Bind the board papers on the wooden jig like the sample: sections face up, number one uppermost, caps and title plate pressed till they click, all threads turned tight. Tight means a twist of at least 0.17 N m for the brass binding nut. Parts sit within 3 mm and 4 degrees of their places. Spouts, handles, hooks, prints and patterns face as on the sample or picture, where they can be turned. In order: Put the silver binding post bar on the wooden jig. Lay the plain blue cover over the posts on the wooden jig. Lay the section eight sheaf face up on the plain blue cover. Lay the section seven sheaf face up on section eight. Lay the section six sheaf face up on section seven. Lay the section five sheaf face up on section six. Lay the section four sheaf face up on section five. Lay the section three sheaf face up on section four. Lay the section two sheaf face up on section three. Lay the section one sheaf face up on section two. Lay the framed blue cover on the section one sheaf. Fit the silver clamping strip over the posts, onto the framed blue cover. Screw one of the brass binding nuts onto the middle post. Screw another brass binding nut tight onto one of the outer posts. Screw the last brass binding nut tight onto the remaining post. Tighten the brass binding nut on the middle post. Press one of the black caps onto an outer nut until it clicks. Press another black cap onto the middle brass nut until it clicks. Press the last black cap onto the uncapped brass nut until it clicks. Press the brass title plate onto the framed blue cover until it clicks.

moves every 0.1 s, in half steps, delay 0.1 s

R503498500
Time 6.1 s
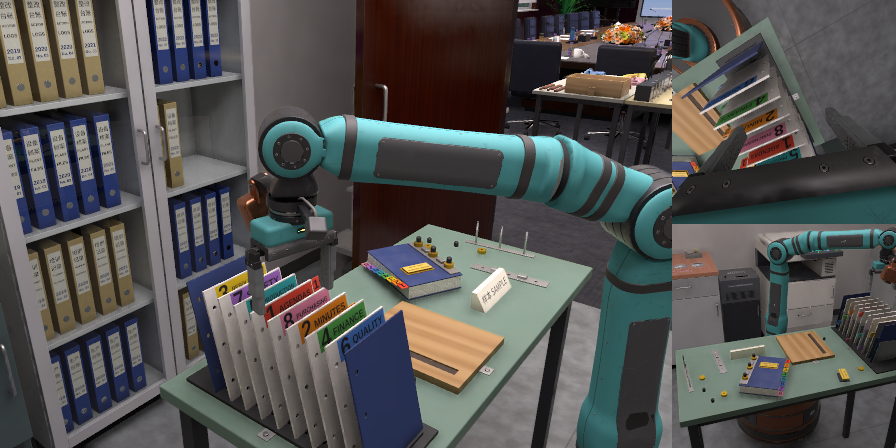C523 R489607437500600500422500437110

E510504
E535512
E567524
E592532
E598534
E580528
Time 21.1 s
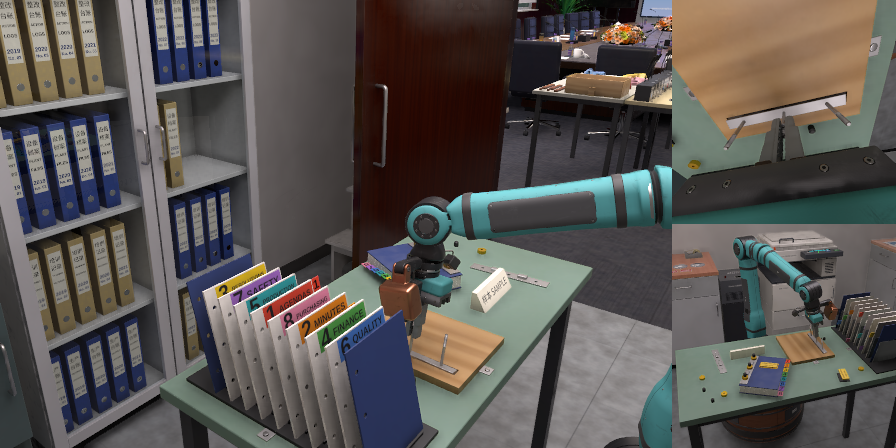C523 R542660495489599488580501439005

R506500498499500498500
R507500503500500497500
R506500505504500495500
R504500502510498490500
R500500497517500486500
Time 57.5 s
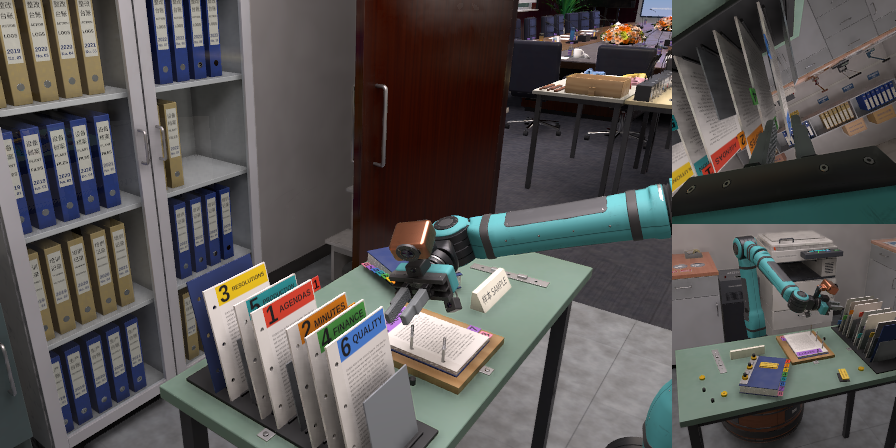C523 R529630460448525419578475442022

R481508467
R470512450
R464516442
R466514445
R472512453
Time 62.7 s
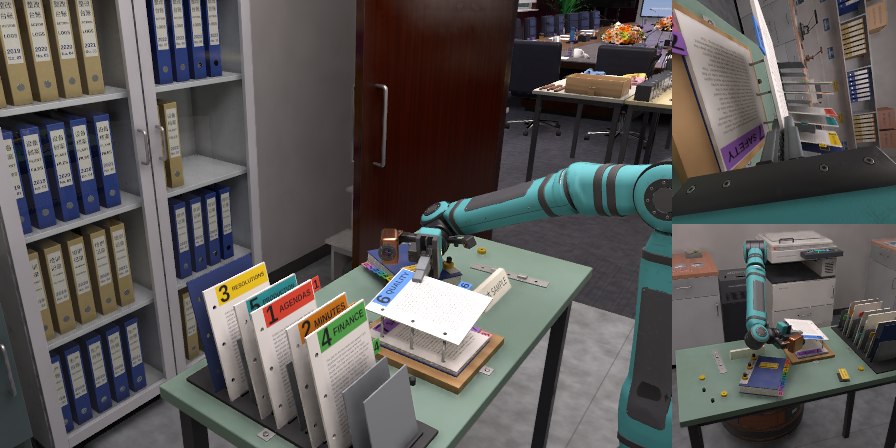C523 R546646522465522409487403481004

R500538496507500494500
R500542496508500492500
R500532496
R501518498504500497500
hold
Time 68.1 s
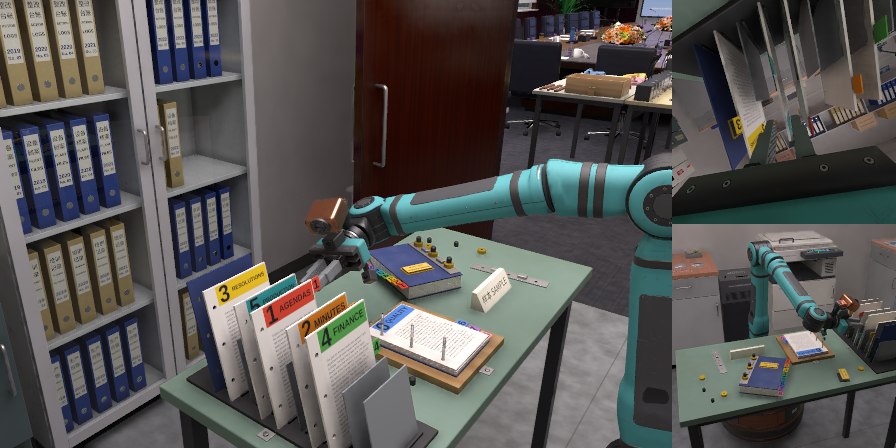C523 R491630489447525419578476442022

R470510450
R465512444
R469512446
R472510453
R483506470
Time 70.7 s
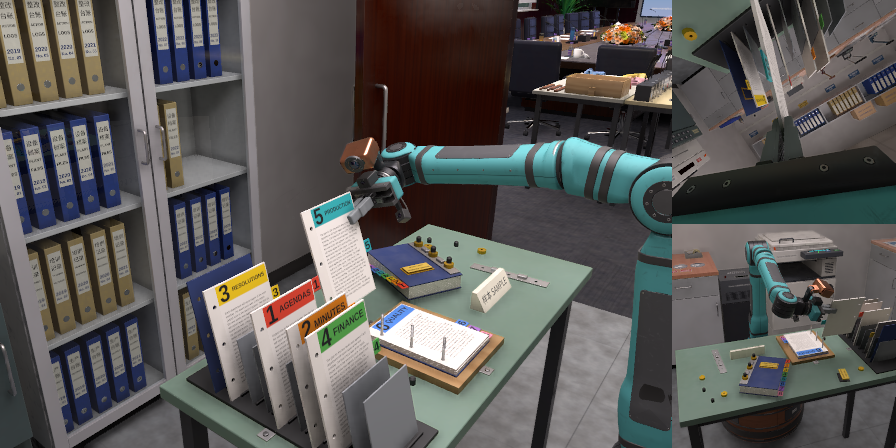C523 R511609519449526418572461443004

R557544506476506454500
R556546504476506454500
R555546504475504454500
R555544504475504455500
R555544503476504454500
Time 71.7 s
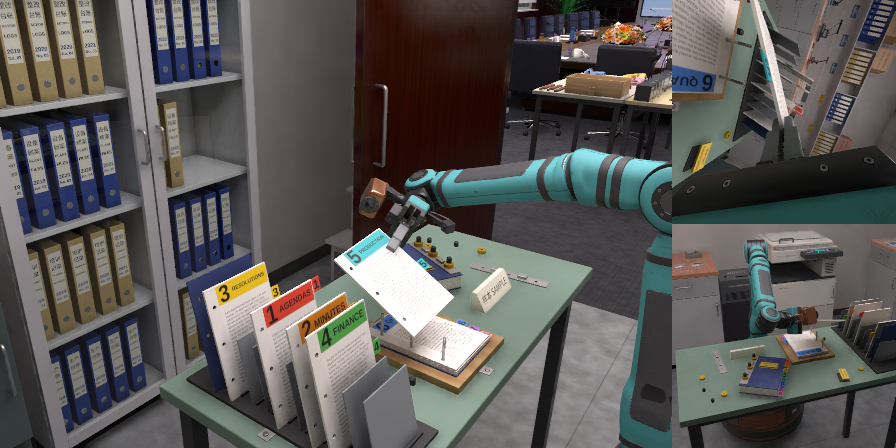C523 R532628521459526412527412461004

R555544504476506454500
R555544505475506454500
R554546504476506456500
R551546505478504458500
R538552502482502466500
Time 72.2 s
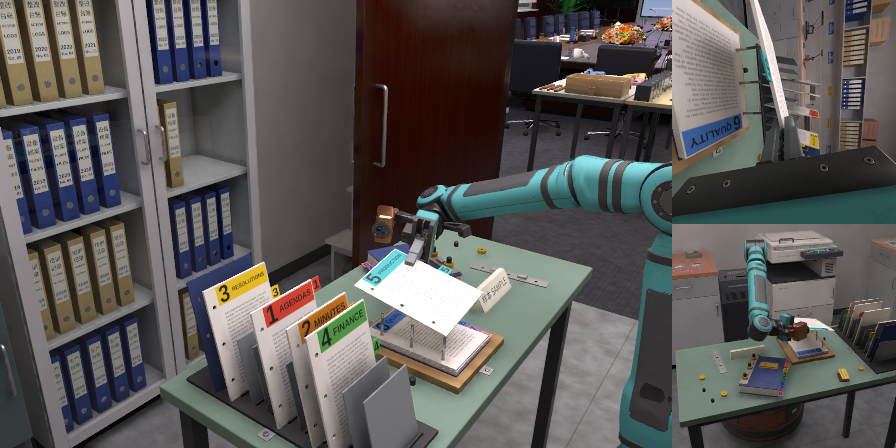C523 R543637522463523410497403477004

R526554501488502477500
R513540499
R507522499
hold
hold
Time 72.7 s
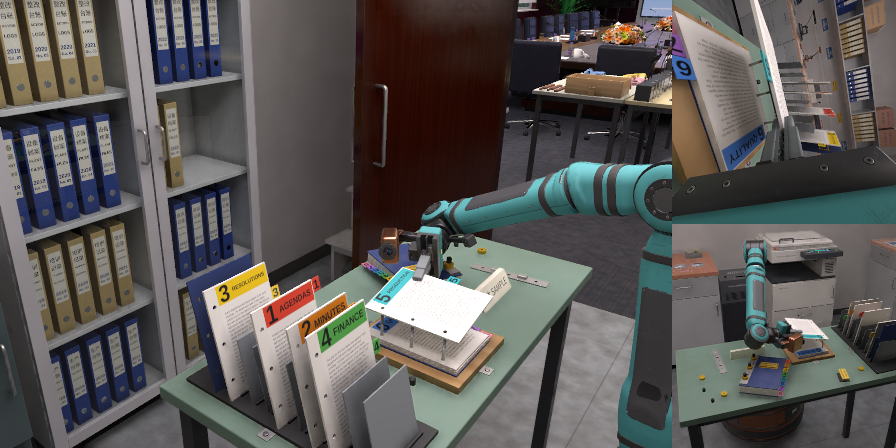C523 R546645522464522409487403482004

hold
hold
hold
R501498498
R499498498
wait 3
R501506498
R501514498501500498500
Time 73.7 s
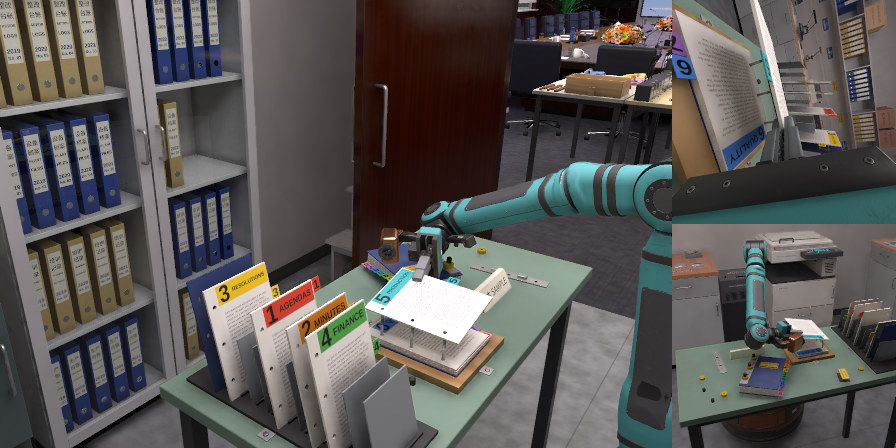C523 R546645522464522409487403482004

R501522498503500497500
R501528498506500495500
R501534496508500494500
R500536496509500495500
R500528496
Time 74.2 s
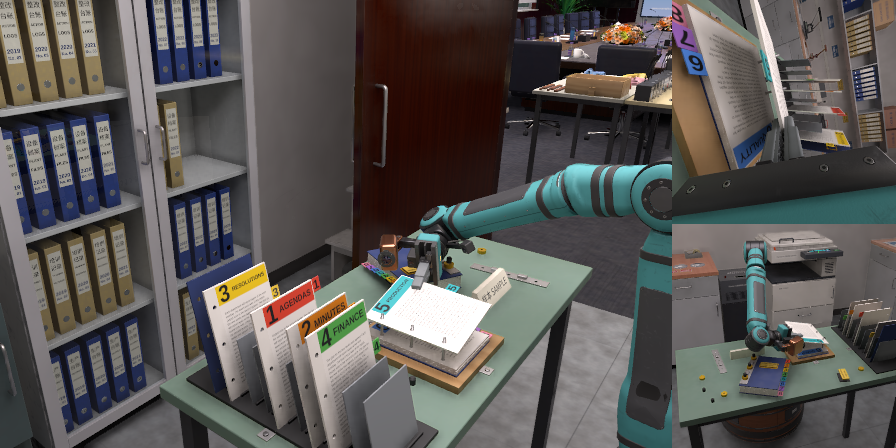C523 R546651522465526410484404478004

R501516498504500498500
hold
hold
R501498498
hold
R501498498500500500526
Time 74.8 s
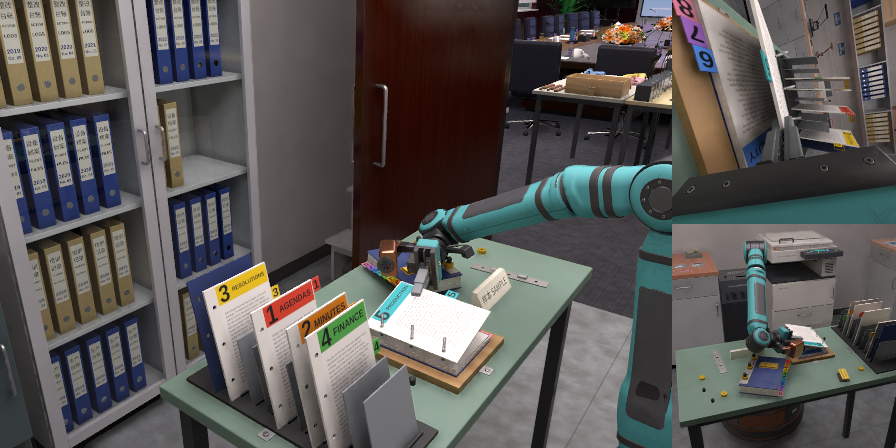C523 R545653522466528410483404476004

hold
hold
hold
R503500499502500497520
R503508499509500494500
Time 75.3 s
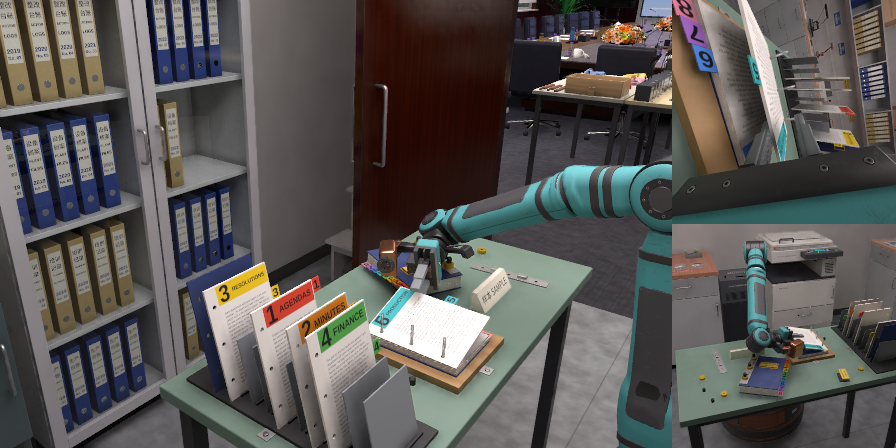C523 R545653522466528410482404476050

R505516503515500488500
R509522509520500485500
R518518522520500485500
R532506540
R534482541508500500500
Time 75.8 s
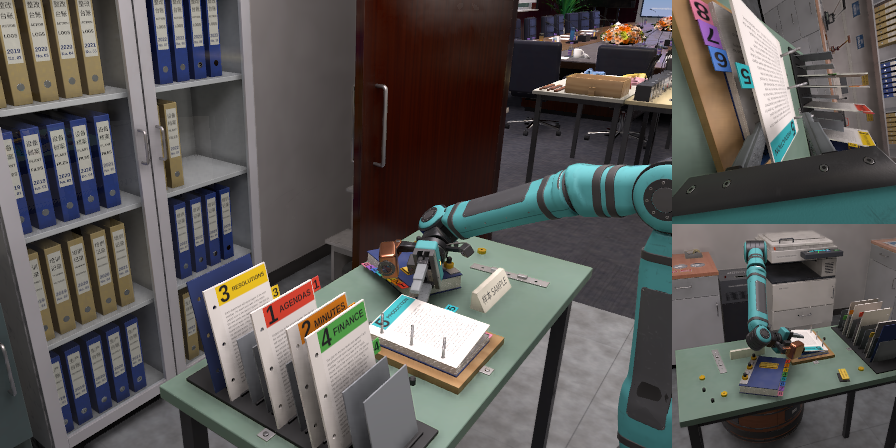C523 R548657525469541414474409466050

R521450519507498510500
R500436483509494520500
R480442450513492532500
R469458431514490539472
R463468422516490546500
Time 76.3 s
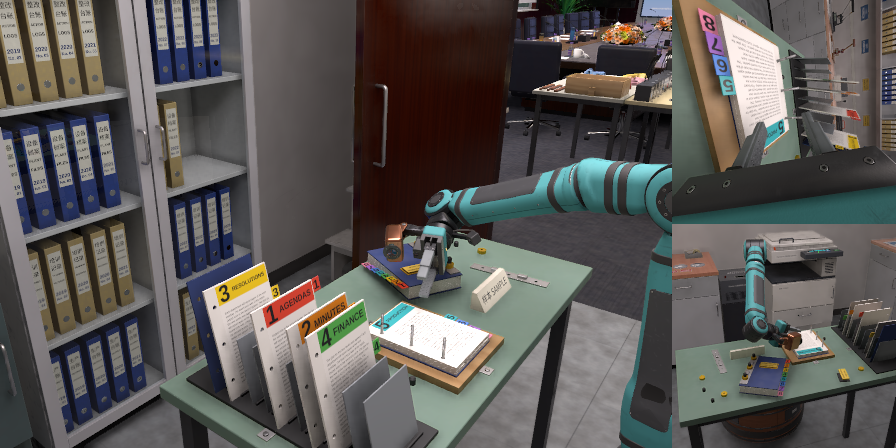C523 R548648522466542416488409459038

R463472418517490548500
R462472417517490546500
R463472418517490548500
R462472418516490547500
R463472417518490548500
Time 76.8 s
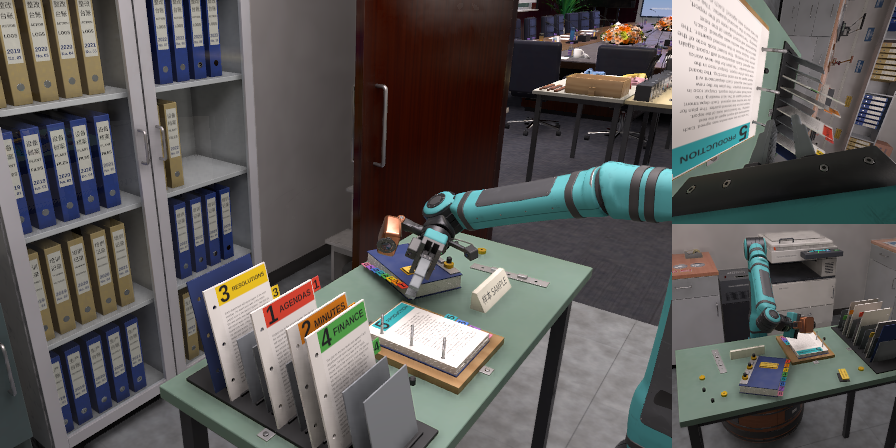C523 R540643506459540418520416449022

R464472418517490548500
R464472417517490547500
R464472418517490548500
R464472417517490546500
R464470418516490549500
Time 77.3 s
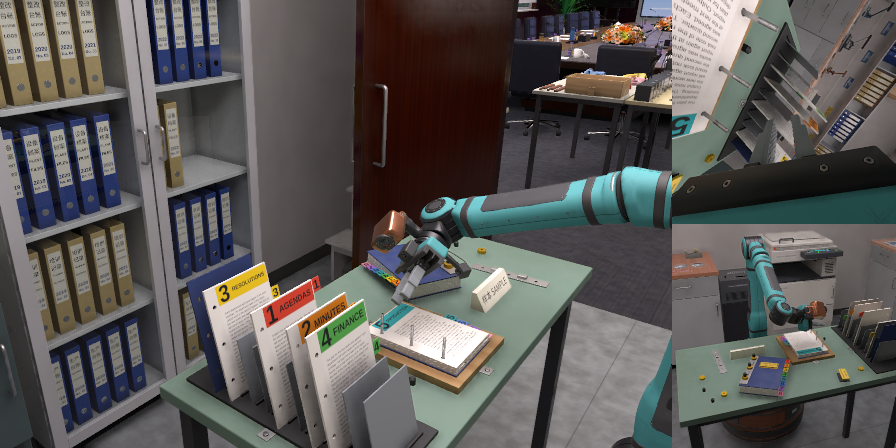C523 R532638490453535419549434443022

R464470419516490548500
R464470418516488547500
R463472419516490547500
R465472421517490546500
R469474428514492540500
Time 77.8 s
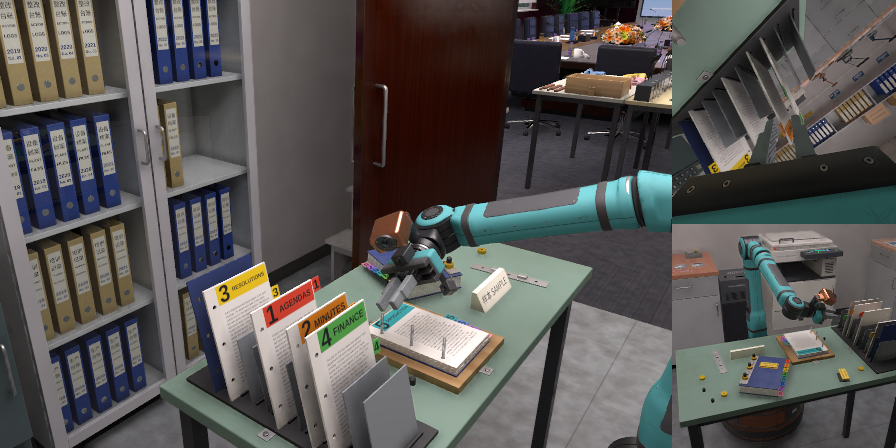C523 R525632474449529419570460441022

R476478440512492534500
R484486458508494523500
hold
hold
R503496496
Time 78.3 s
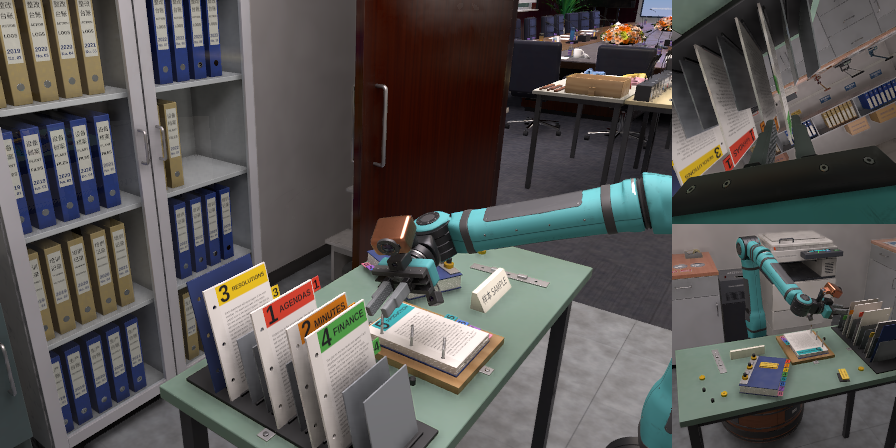C523 R521630466447525419578475442022

hold
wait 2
R492502484
R481508467
R469512451501500502500
R465514444
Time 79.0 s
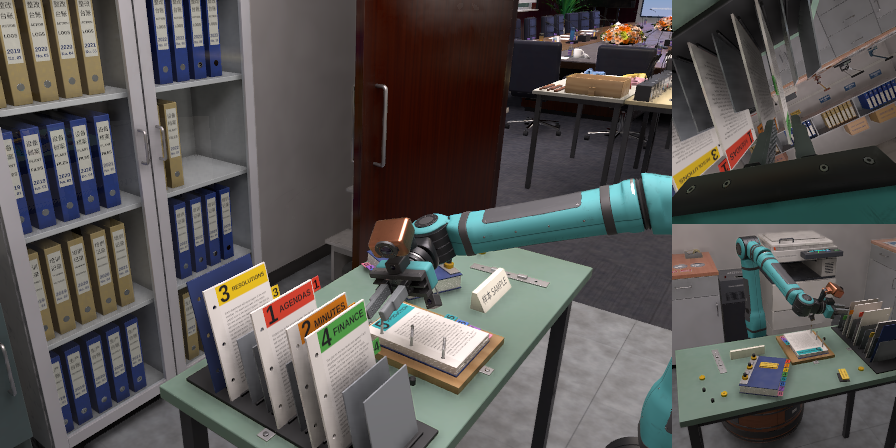C523 R519631462448525419578475442022

R466514445
R472512453
R480508470
hold
hold
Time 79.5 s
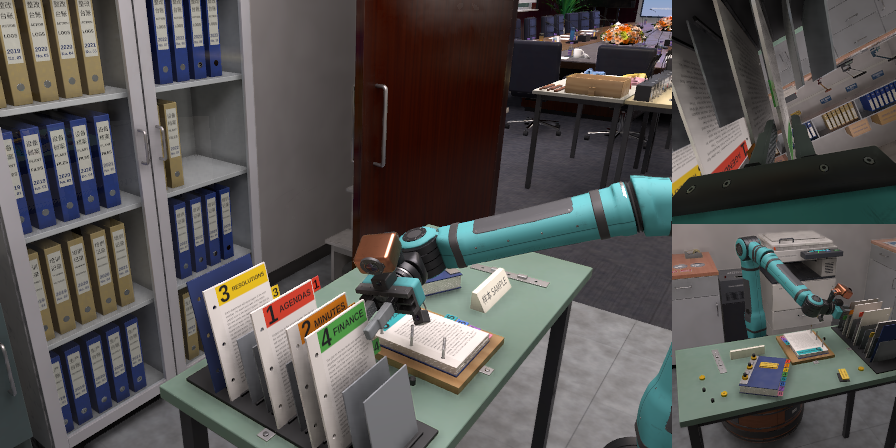C523 R513633454447525419578476442022

R504498498500500500478
hold
hold
hold
R504494503
R508478516
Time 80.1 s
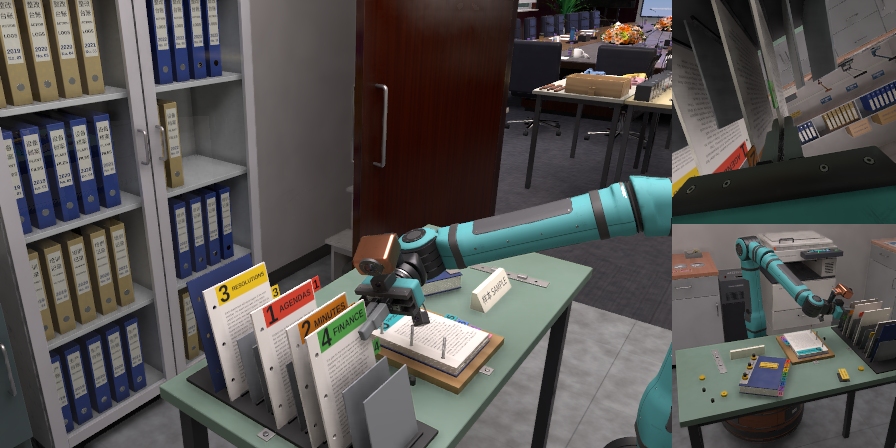C523 R513633454447525419578476442004

R517458534
R534440564
R551432589
R563428605
R567426612
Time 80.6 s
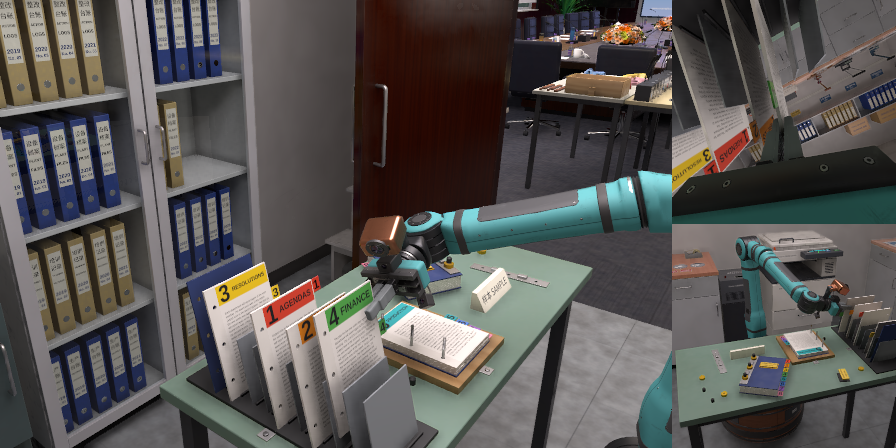C523 R518625464447525419578476442004

R570424613
R569426615
R570428617499500498500
R568438613495502494500
R556464597488502481500
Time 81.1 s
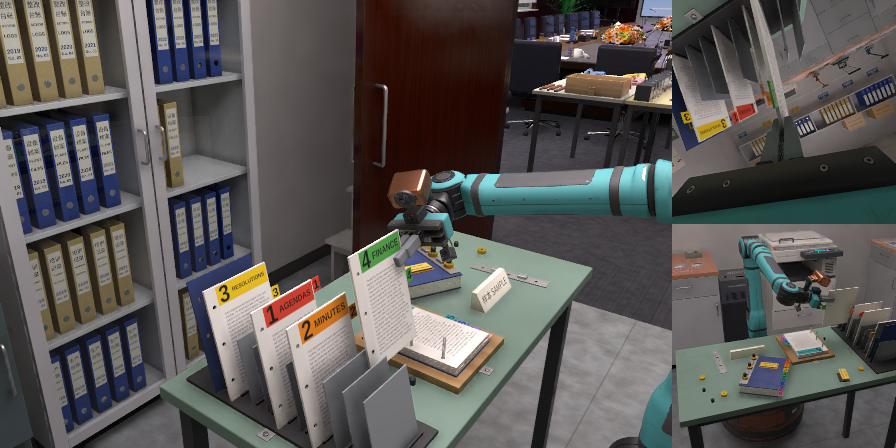C523 R532611487447525419578475442004

R541498576482504469500
R526524556477504460500
R518540544475506456500
R515544537477506456500
R514546535476506454500
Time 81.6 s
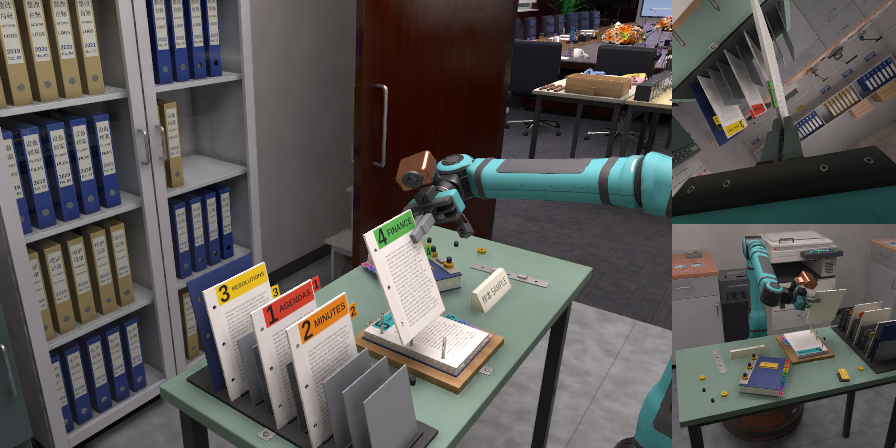C523 R539612501451526417568452444004

R514546534475506454500
R514546533475506455500
R514544536474506455500
R513544534476504454500
R513544534475504454500
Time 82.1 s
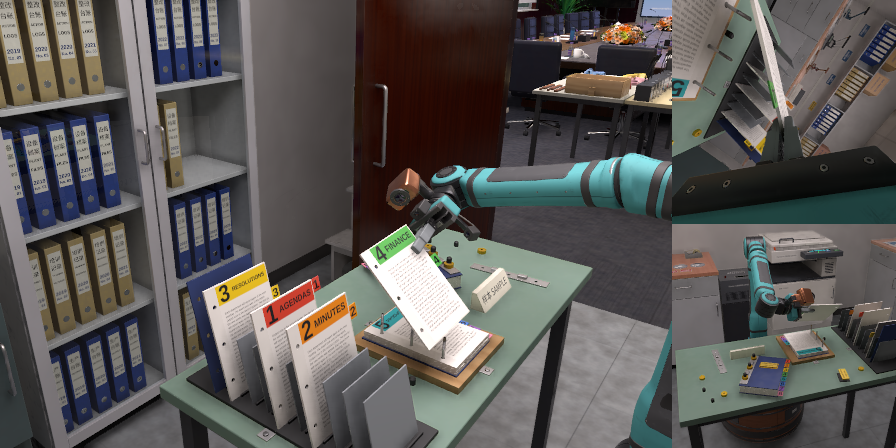C523 R541621508455527415546425453004

R514544534476504456500
R513544536477506455500
R513544535476506456500
R513544534476506453500
R513544535474506454500
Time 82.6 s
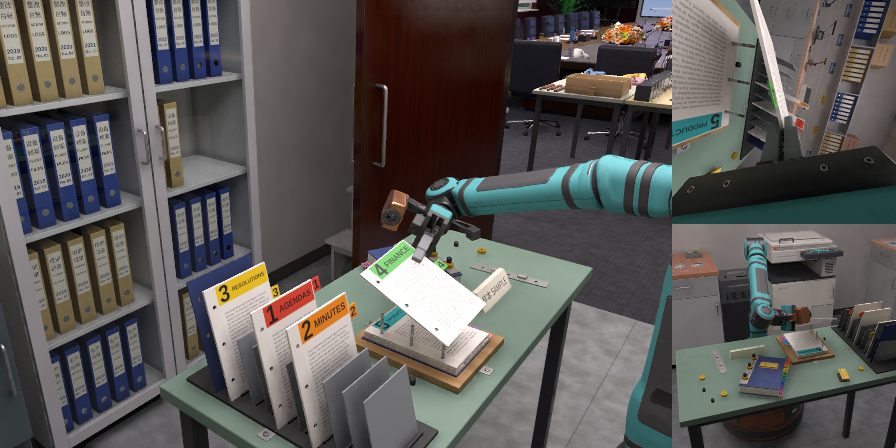C523 R543631515461525412518408466004

R513546536475506456500
R513548532478504458500
R510552525484504467500
R507552516488502478500
R505538507
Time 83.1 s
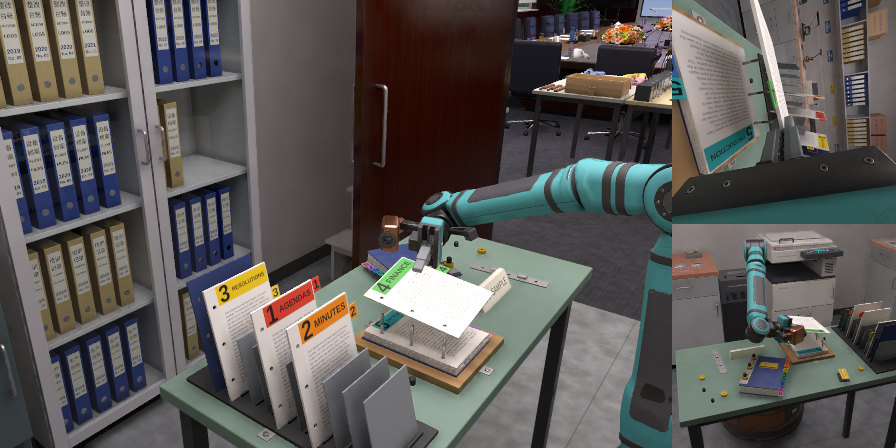C523 R545641522464522409490403480004

R503522502
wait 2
R501498498
hold
R501502498
R501510498501500498500
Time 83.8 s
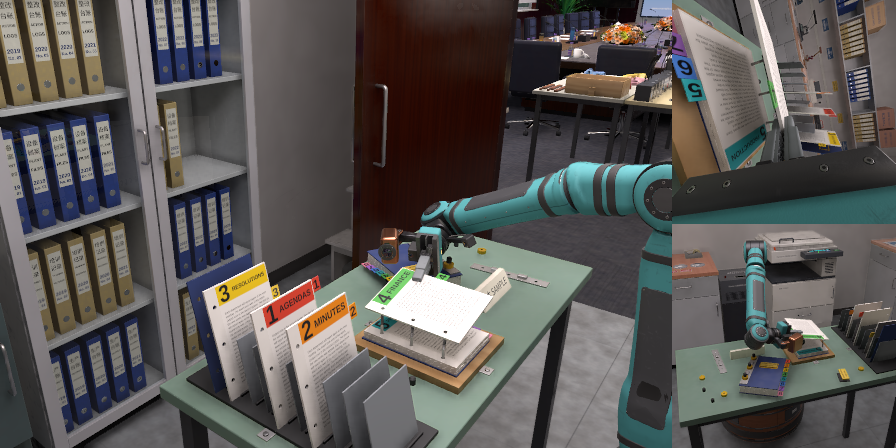C523 R546645522465522409487403482004

R501518498502500499500
R501522496503500497500
R499526496506500495500
R500530496508500495500
R499528497509500495500
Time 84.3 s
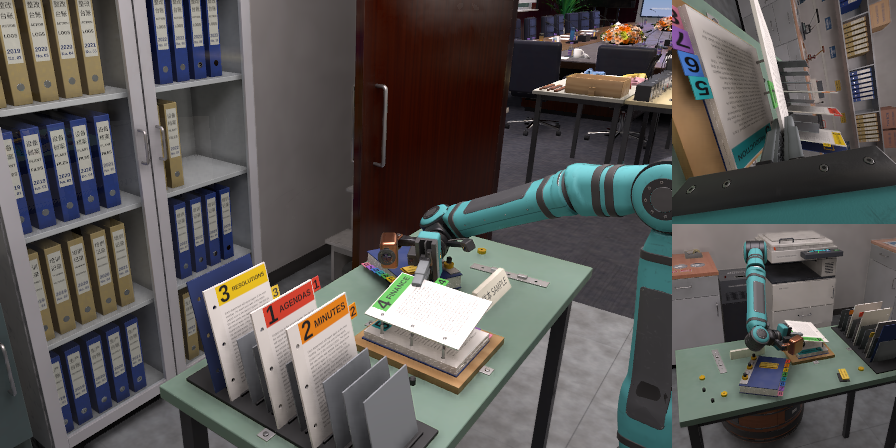C523 R545649522465524410485403480004

R501520498
hold
hold
hold
hold
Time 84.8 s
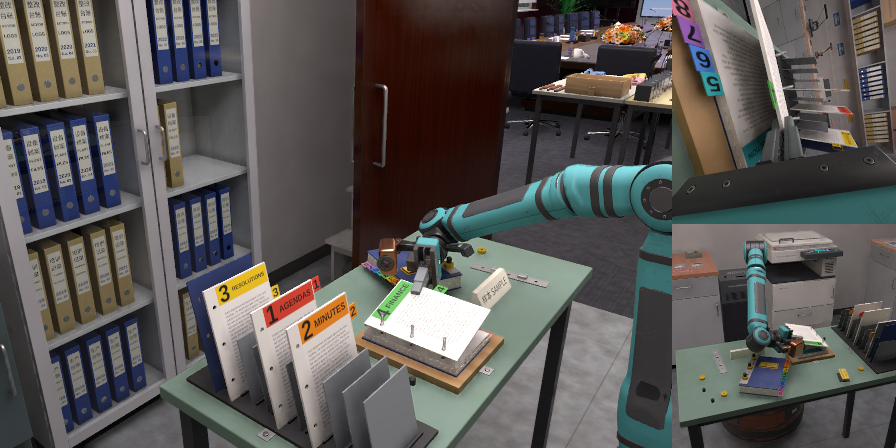C523 R545652522466528410483404476004

R501498498500500500526
hold
hold
hold
R503504502502500497516
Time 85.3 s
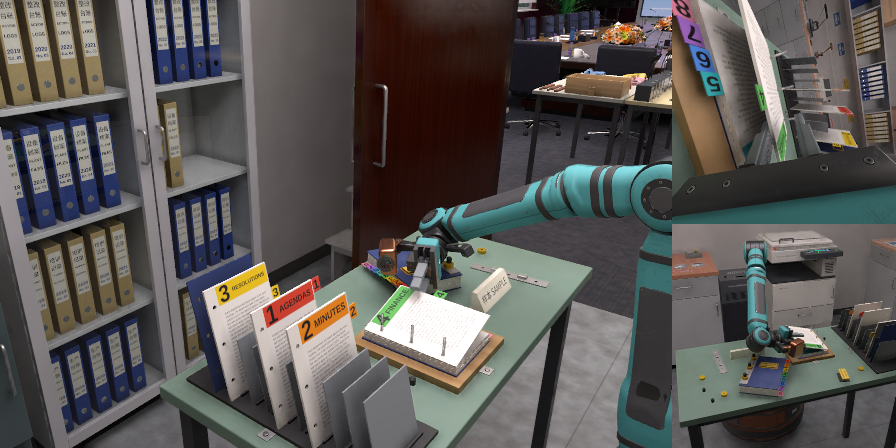C523 R545652522466528410483404476030

R507518507509500491500
R518524520512500489500
R531522539511500491500
R533496545510500497500
R521460538507498503500
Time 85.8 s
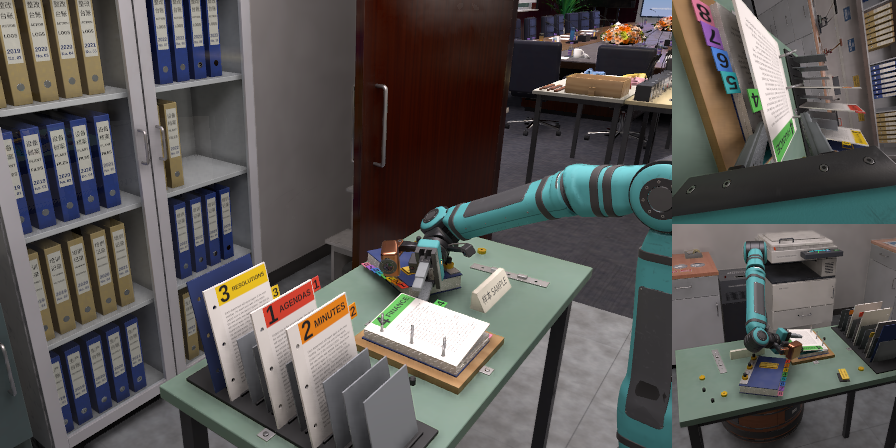C523 R549656527467535412478407471046

R490438515508498515500
R453440489514494526500
R424456471516492537476
R408468462517490543500
R403472460518492547500
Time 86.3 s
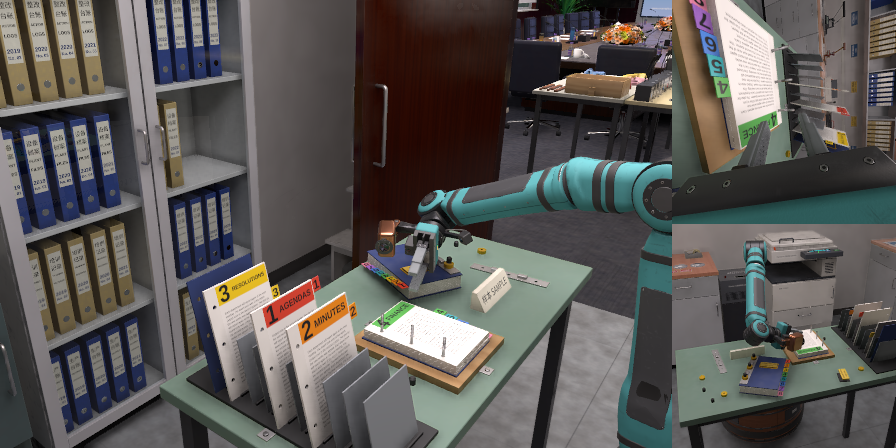C523 R540646526464537414495407462022

R403472459519492548500
R402472459520492549500
R401474460520492547500
R401474460519492548500
R400474460519492548500
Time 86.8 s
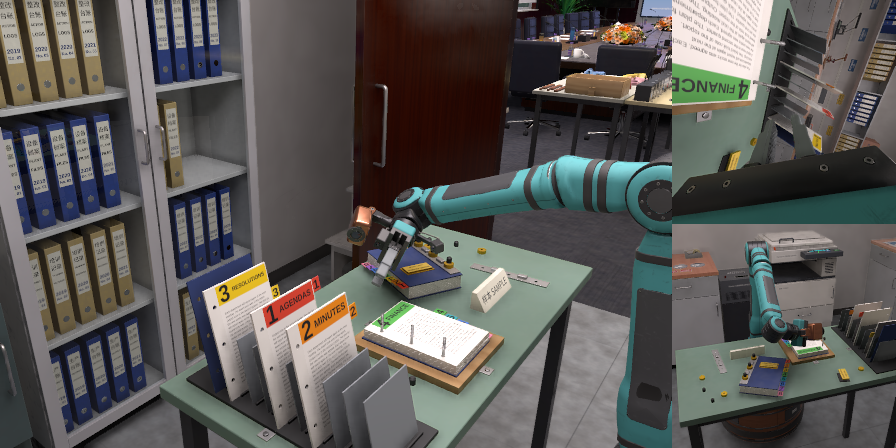C523 R521642518458536416527417451022

R400472459520492548500
R402472459518492548500
R402472458518492547500
R402472459519490548500
R401472460519490548500
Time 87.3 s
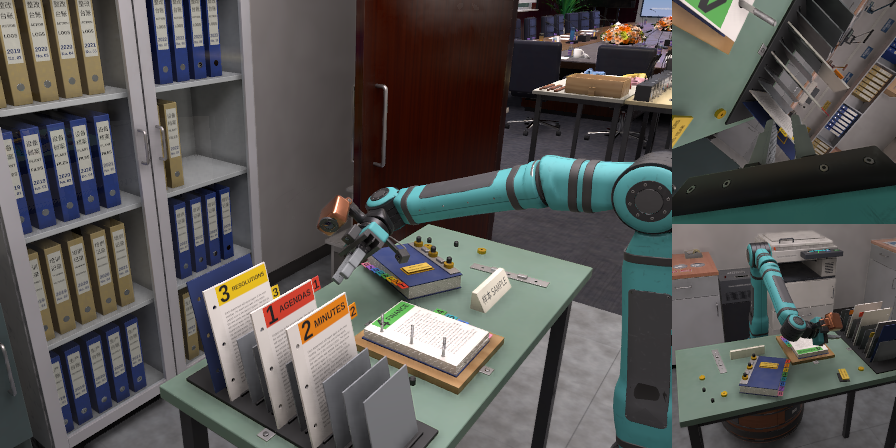C523 R501637510453532418554437444022

R401470460519492547500
R405472460518492548500
R407472460519492547500
R416474465518492543500
R432478471514494533500
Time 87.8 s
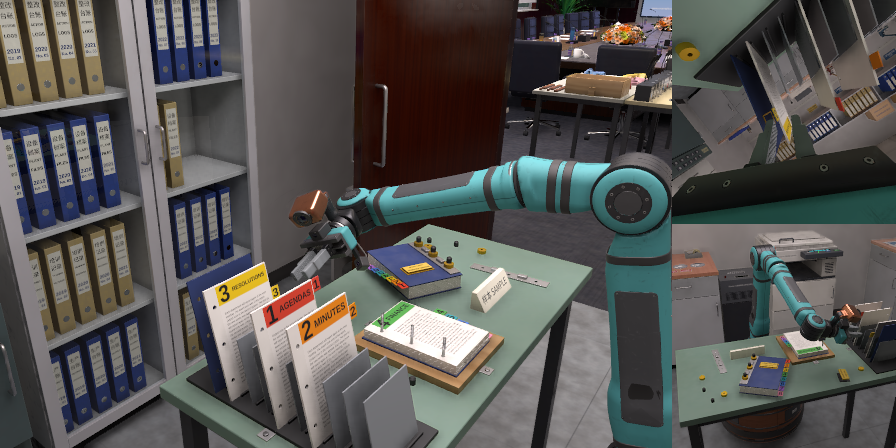C523 R482632503449527419574465442022

R454482481509496525500
hold
R491494496
hold
hold
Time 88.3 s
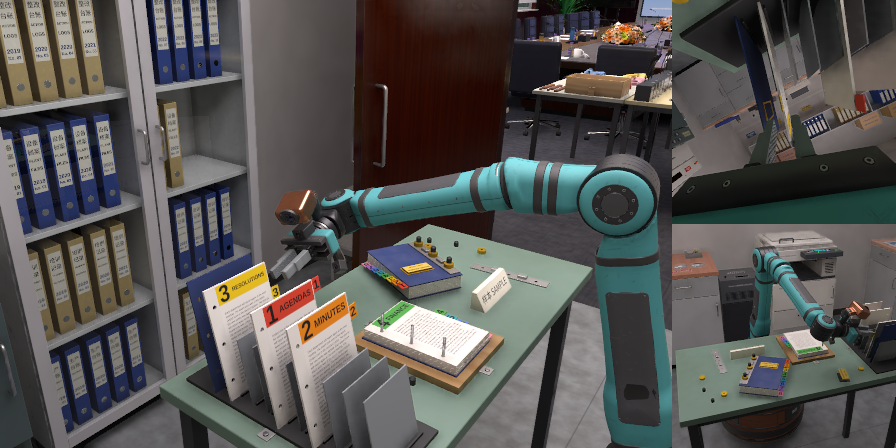C523 R475630500447525419578476442022

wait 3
R504496500
hold
hold
R495502485
R485506470
R473512451
R467512443
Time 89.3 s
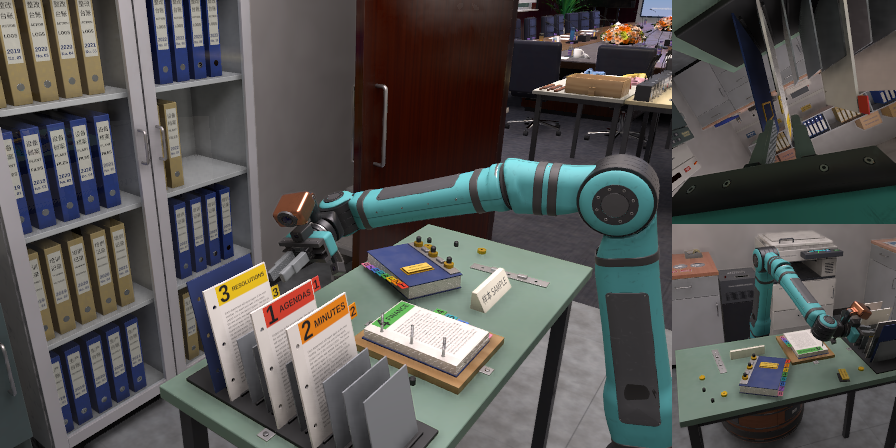C523 R473631497447525419578476442022

R468512444
R472510453
R483506470500502500500
hold
hold
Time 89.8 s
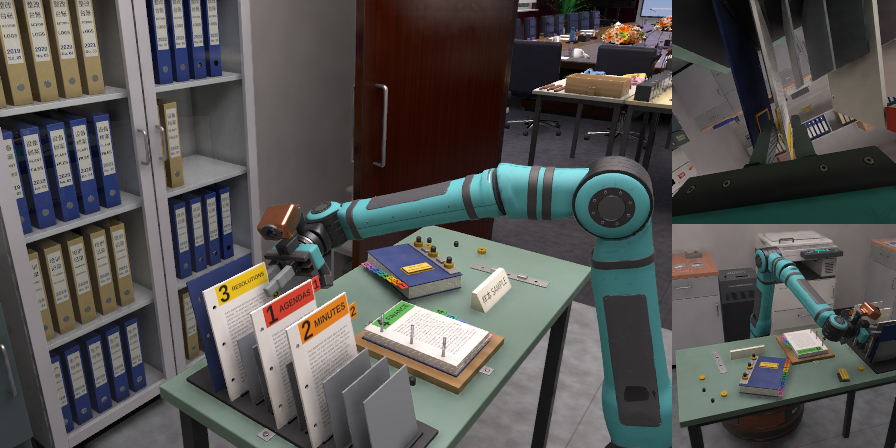C523 R468633488447525419578475442022

R504496498500500500478
hold
hold
hold
R504494503
R508478516
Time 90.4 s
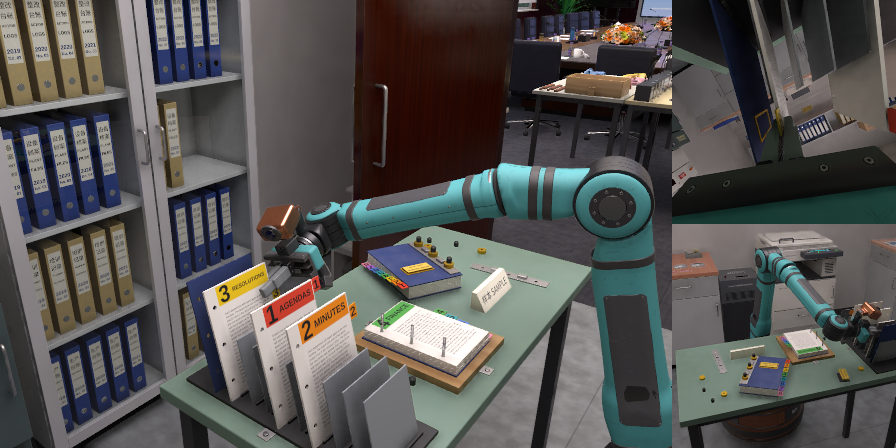C523 R468633488447525419578475442004

R518458536
R534440563
R551430588
R564426604
R568424613
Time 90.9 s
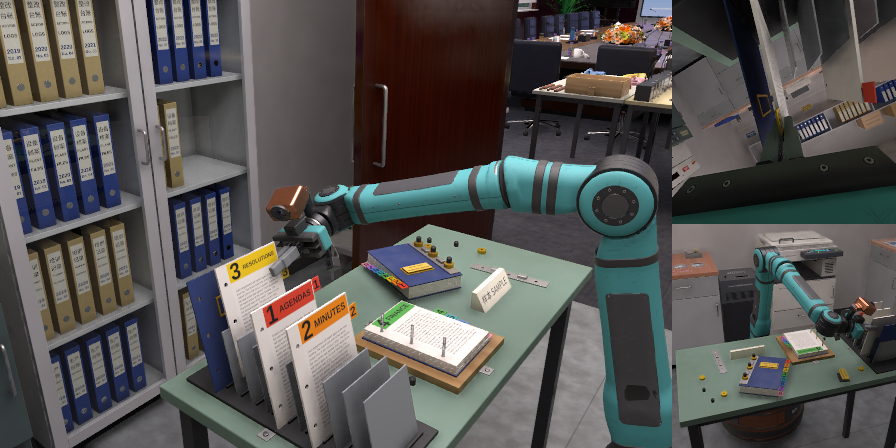C523 R474623501447525419577475442004

R570426612
R571428614
R573430613499500498500
R577436607495500494500
R580464578489502483500
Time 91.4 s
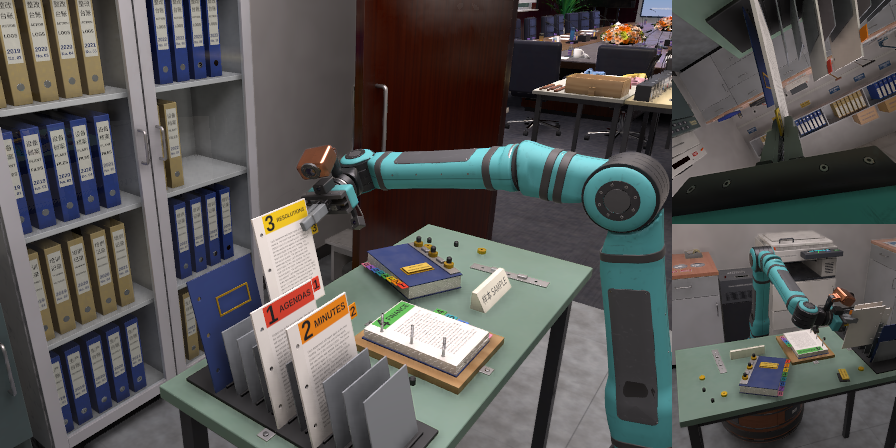C523 R488610523447526419577474442004

R583496545483504471500
R582524515477506460500
R580538499477506456500
R577544491476504454500
R577546491475504454500
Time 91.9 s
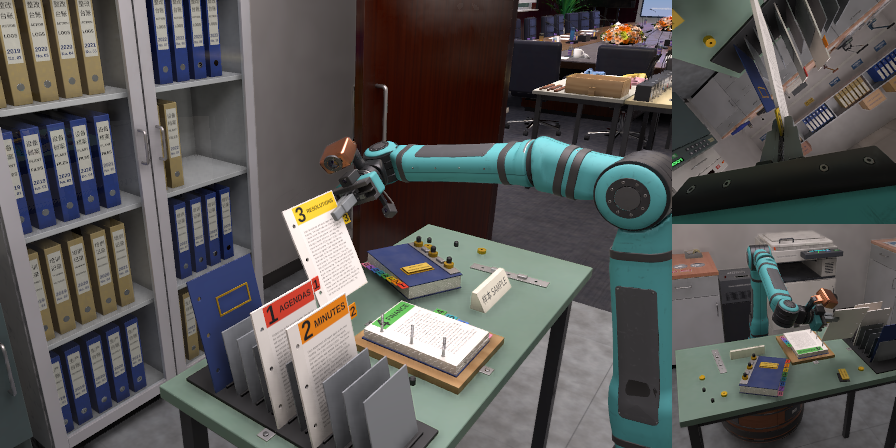C523 R504613528451527417566449444004

R576546488475504454500
R577544490475506455500
R576544489476506454500
R576544488476506454500
R576544487475504454500
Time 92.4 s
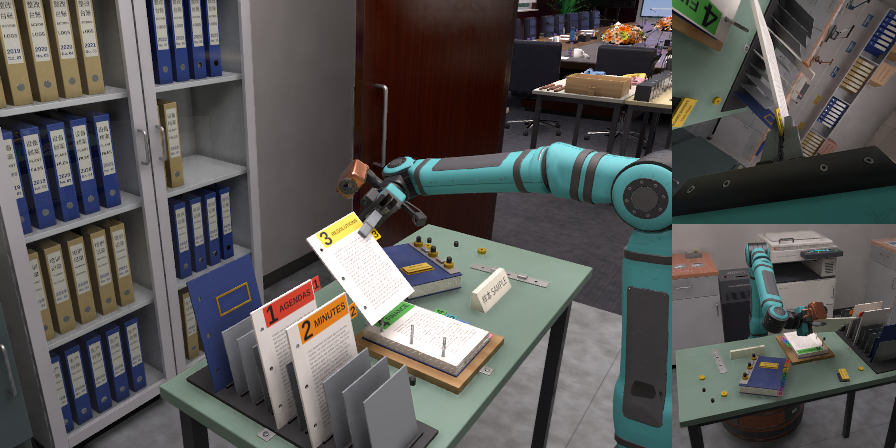C523 R518622526456527414543423454004

R575544489475504455500
R576544490476504454500
R574544490476506456500
R576544487477506455500
R575544488476506456500
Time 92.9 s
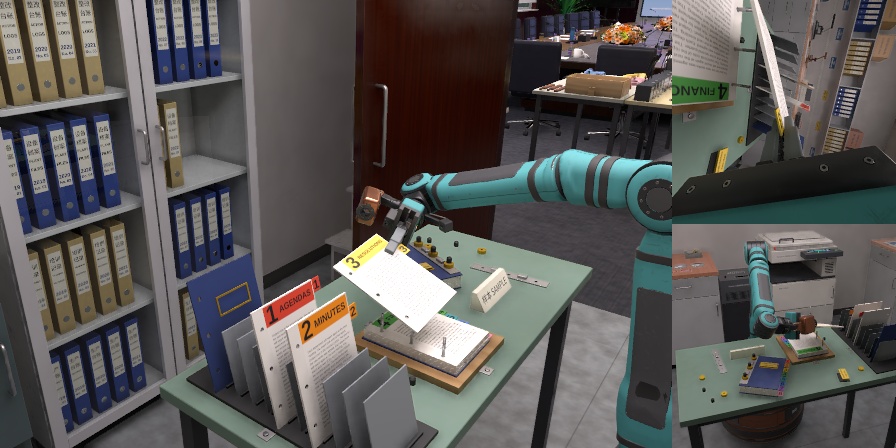C523 R533631524460525412515407467004

R574546487477504455500
R570546491478504458500
R555550492483502467500
R536552495489502479500
R518540497
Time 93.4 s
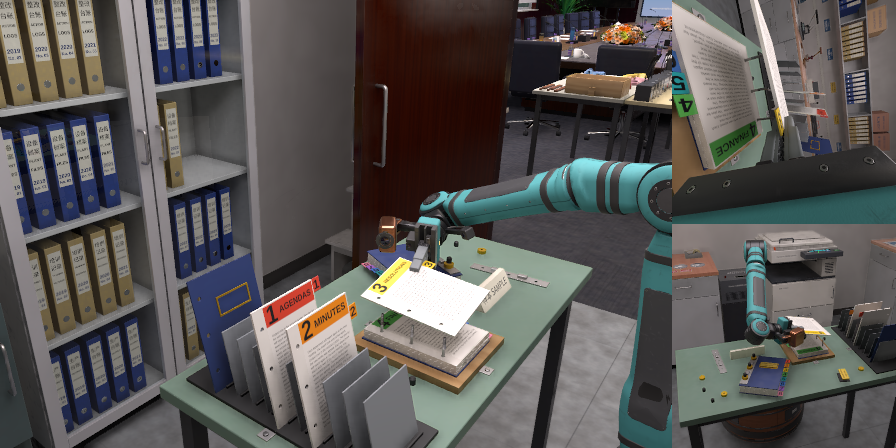C523 R545641523464522409489403481004

R508522498496500495500
R503508497
hold
hold
hold
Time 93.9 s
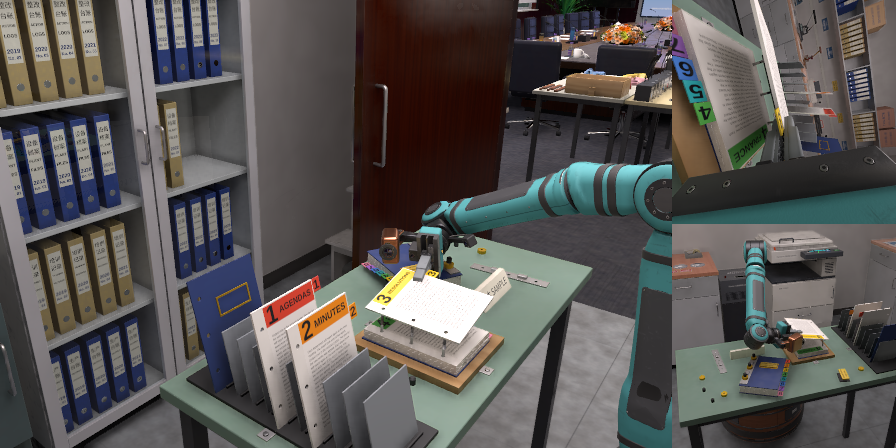C523 R546645522464522409487403482004

hold
hold
R500498498
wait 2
R499506498
R499514498502500499500
R499522498503500497500
R499526498505500495500
R501532498506500496500
